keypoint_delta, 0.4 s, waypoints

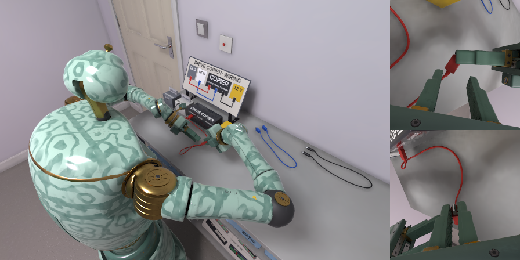R 21 685 652, -48 70 53, 49 71 -51, 10. L -31 667 655, 72 62 -29, 34 -69 -63, 36. Base. Camera 779, -4 68 73, 100 5 0

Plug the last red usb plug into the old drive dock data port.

R500500500505507495495493505 L498517511493488479518482493 B500500500
